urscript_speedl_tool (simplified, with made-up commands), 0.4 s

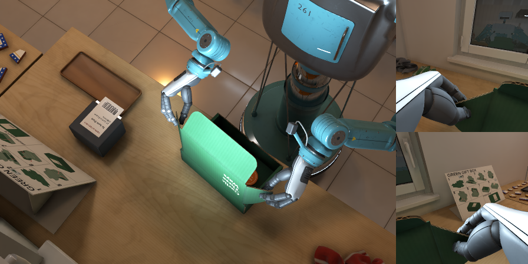R -83 1195 585, 3 69 -73, -100 -1 -4, 0, tips 14 39 123, 21 52 125, 4 54 125. L 141 1194 380, -73 68 -4, -4 1 100, 0, tips 14 -42 124, 21 -55 125, 3 -57 126. Base. Camera 1382, -2 91 42, 100 2 0

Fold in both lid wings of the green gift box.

right: speedl(in_tool([-0.001, -0.061, 0.010, -0.38, 0.14, 0.35]), a=5)
right: rq_move(254)
right: set_thumb([0.000, 0.000, 0.000])
right: set_index([0.000, -0.003, -0.001])
right: set_middle([0.000, 0.000, 0.000])
left: speedl(in_tool([-0.001, 0.061, 0.008, 0.39, 0.13, -0.34]), a=5)
left: rq_move(255)
left: set_thumb([0.000, 0.000, 0.000])
left: set_index([0.000, 0.000, 0.000])
left: set_middle([0.000, 0.000, 0.000])
set_base([0.000, 0.000, 0.000])
